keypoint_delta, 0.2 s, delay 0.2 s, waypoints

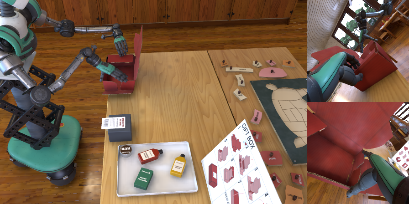R -250 1015 1333, 5 100 -2, 100 -5 -7, 96, tips 16 -14 122, 26 139 102, 6 140 113, -17 137 105, -36 121 88. L -211 1012 1595, 30 72 -62, 1 65 76, 24, tips 15 -32 123, 21 -72 126, 4 -70 125, -12 -63 122, -28 -65 110. Base. Camera 1892, 0 66 75, 100 1 0

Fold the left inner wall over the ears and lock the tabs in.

R502503500502498501493500502t499502501i498487512m499485509r502487509l500500500 L501507500498491489499512514t500500500i500509498m500502500r500500500l500499500 B500500500
